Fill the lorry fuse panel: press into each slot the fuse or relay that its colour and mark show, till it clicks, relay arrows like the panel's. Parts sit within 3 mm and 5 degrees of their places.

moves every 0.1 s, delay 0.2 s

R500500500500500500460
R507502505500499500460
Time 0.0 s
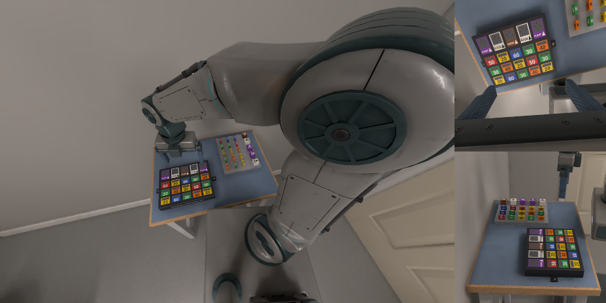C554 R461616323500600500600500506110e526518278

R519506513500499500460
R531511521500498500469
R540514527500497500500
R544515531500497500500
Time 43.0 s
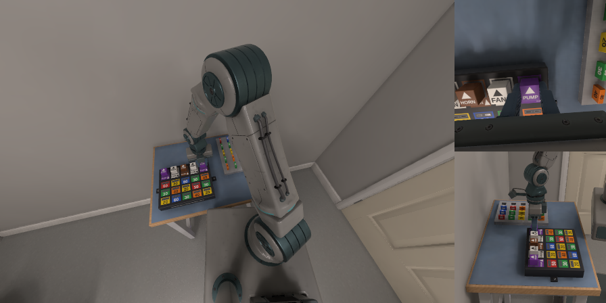C554 R468666350500600501597500525036e504535314

hold
hold
R501486500
R502473504
R510474520
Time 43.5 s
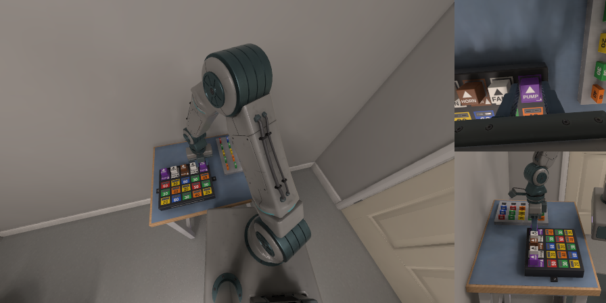C554 R468665350500600500597500525035e505534313

R519486537
R523495548499501500500
R524498549500501500486
R524499548
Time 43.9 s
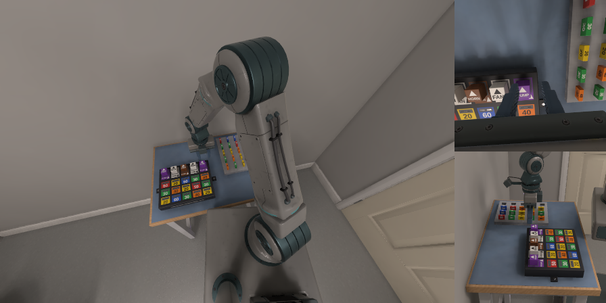C554 R473656360500600500597500525035e511533315

R523501548
R523506548
R521512545
R515519532
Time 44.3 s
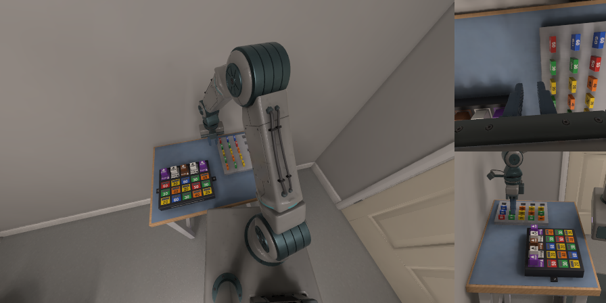C554 R482656381500600500597500525021e515539326

R509523517
R503516506
hold
R500500500
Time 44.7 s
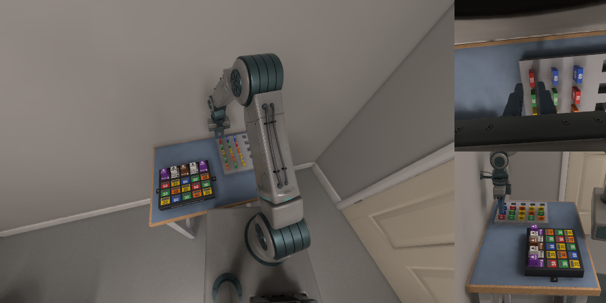C554 R488665393500600500597500525021e515546335

hold
R500502500
R500509500
R500516500499500500500
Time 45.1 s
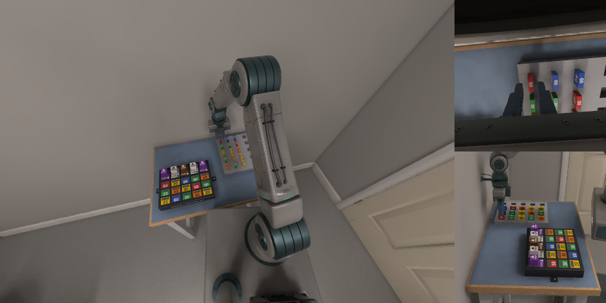C554 R488665393500600500597500525021e515546335

R500516500
R500511500
R501505500
hold
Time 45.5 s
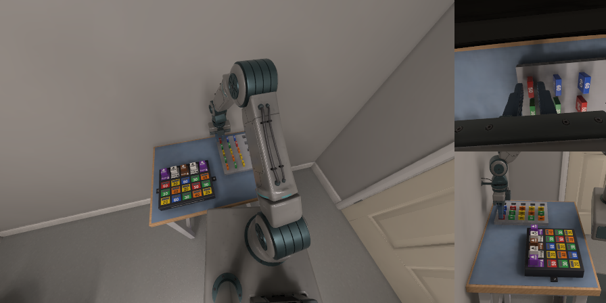C554 R488671393500600499597500525021e514550337

R500500500
R500500500500500500478
hold
R500500500
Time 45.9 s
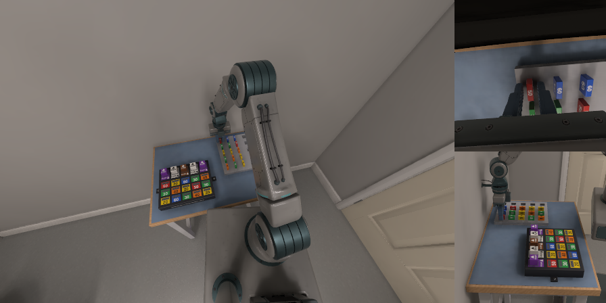C554 R488672393500600499597500525021e514550338

hold
hold
hold
R500485500
R499469498500499500500
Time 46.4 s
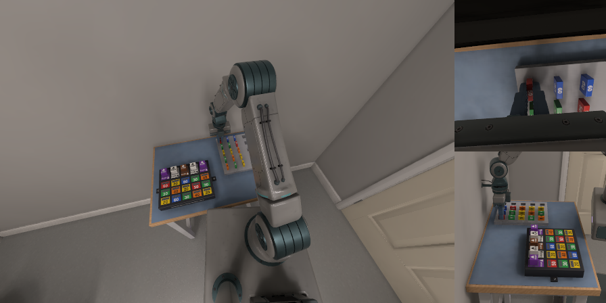C554 R488671393500600499597500525007e514550338

R491458489501492500500
R481459479500485500500
R468471467500478500500
R460486458500473500500
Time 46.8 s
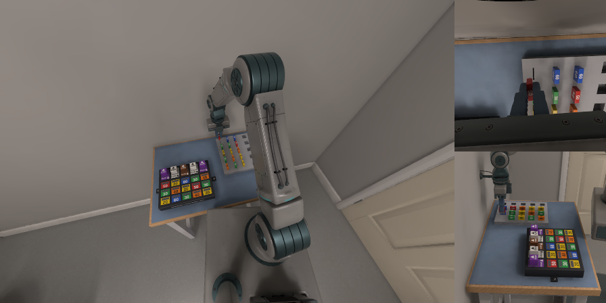C554 R484656389499600500594500535007e516541329

R456496453500471499500
R456499453499471499500
R456500453499471500500
R456500453499471500500
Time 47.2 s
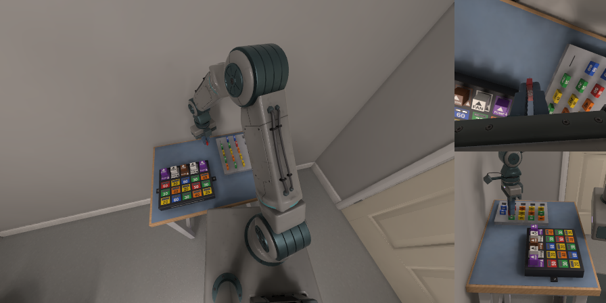C554 R467653370500600500572500570007e511536321

R456500453500471500500
R456500453500471500500
R456500453500472500500
R456500454500472500500
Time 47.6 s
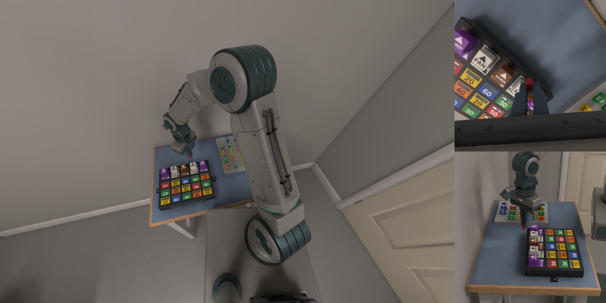C554 R448653350501600500536500593007e504535316

R456503454500471501500
R459508456500472501500
R470517468500475500500
R482525481500479500500
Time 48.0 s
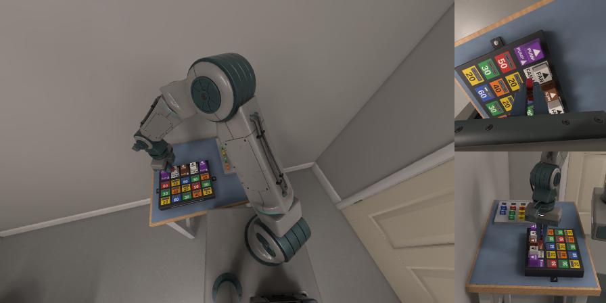C554 R431654330500600500494500600007e495538312

R493521493499488500500
R499511498
hold
hold
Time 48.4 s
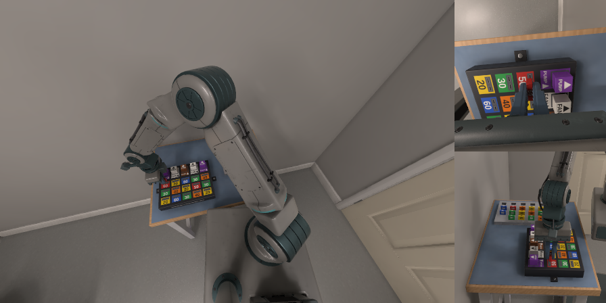C554 R426662325501600500475500597007e489543315

hold
R501504501
R501508501
R500511500
R500512500
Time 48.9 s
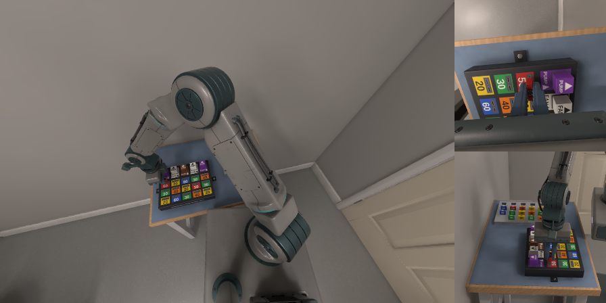C554 R426664325500600500475500597007e488544315

R500513500
R501514500
R501513500500500500500
hold
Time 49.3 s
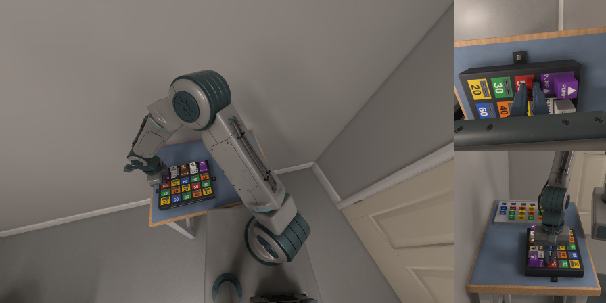C554 R426667325500600500475500597007e486545316

hold
R501505500
R501500500
R501499500
hold
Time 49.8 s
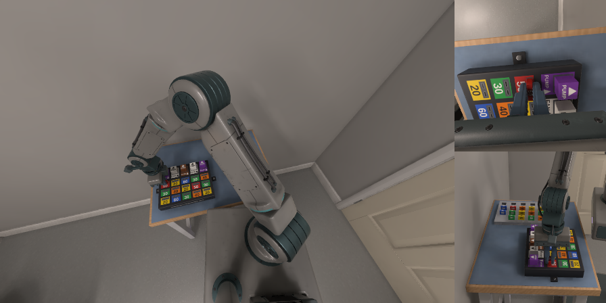C554 R426667325500600500475500597007e487545316

hold
R500498500500500500512
hold
hold
hold
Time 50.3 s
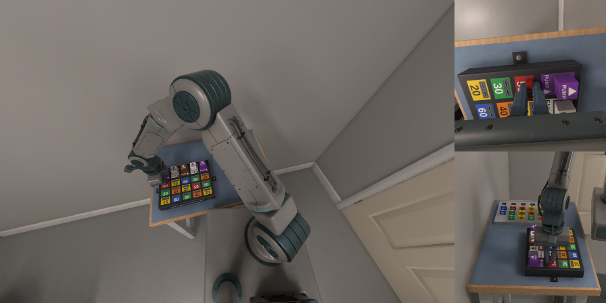C554 R426666325500600500475500597019e487545316

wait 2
R501486500
R505473503500501500500
R522473514500509500500
R540483526500518500500
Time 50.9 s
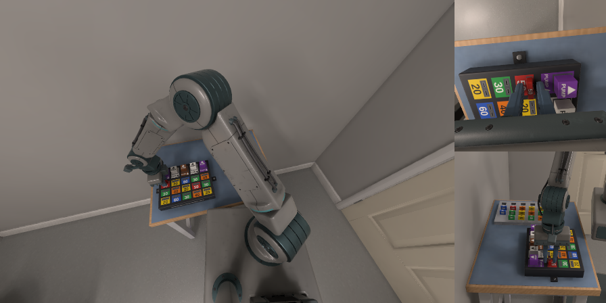C554 R426662325500600500475500597019e491542314

R550492534500526500500
R553497535500531500503
R553500535500533500500
R553500535500533500500
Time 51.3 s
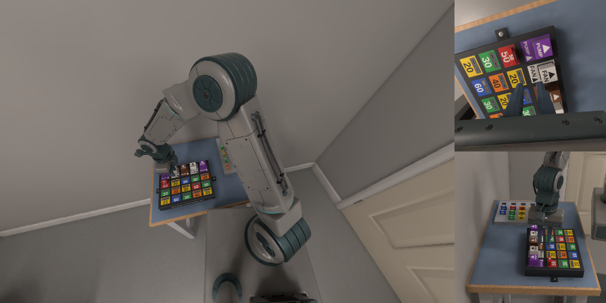C554 R443656336500600500504500600020e502535314

R553500535500533500500
R553500536500534500500
R553500535500534500500
R553501535500533500500
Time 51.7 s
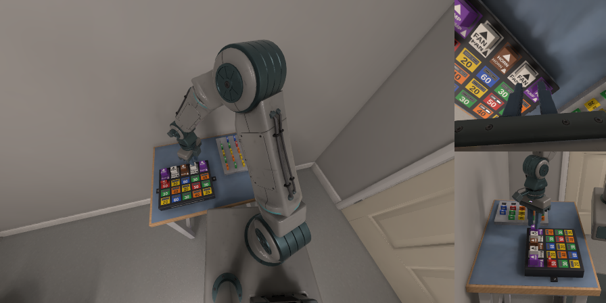C554 R465656352500600500551500586022e512532315

R552505534500533500500
R547512532500533500500
R533519522500529500500
R517523511500523500500
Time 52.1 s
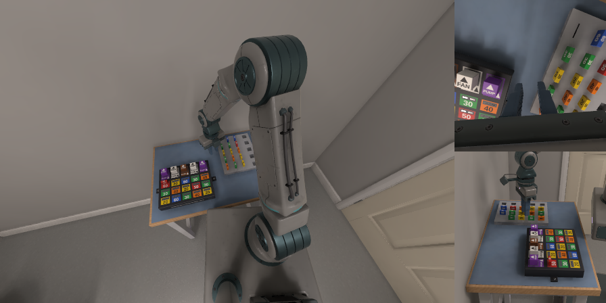C554 R487658367499600500586501551022e519533319

R506516504500514500500
hold
hold
R500500499
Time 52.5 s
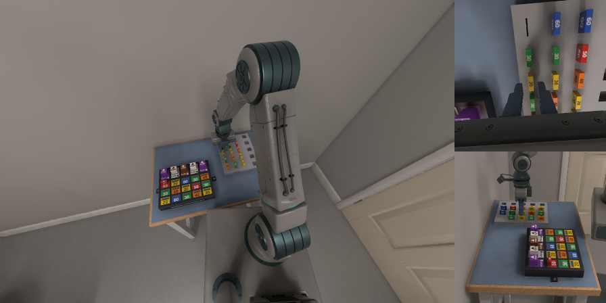C554 R494665371499600500597501524022e518536324

R500502500
R500509500
R500516500
R500516500
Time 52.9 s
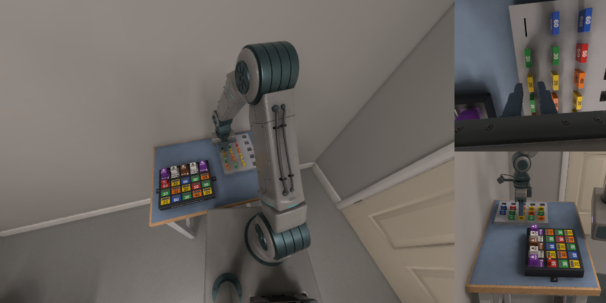C554 R494666372499600500597501524022e517537325

R500511500
R500505500
hold
hold
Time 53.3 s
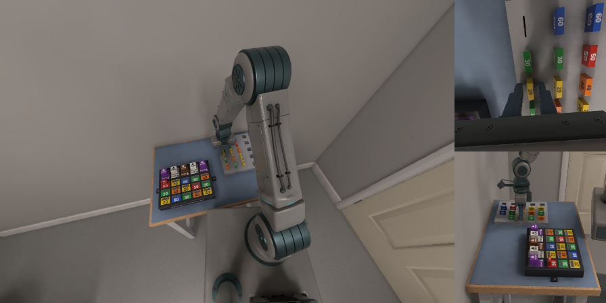C554 R494671371499600500597501524022e516540328

R501500499500500500477
hold
R500500500
hold
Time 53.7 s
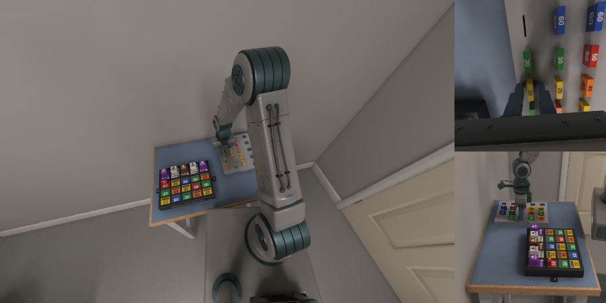C554 R494671371499600500597501524008e516540328

hold
hold
R500485500
R499470499500498500500
R491459492500491500500
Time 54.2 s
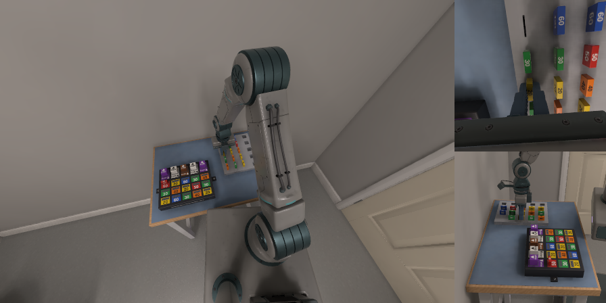C554 R494671371499600500597501524007e517539326

R480459485500483500500
R467471476500474499500
R459485469500469499500
R454496466500467500500
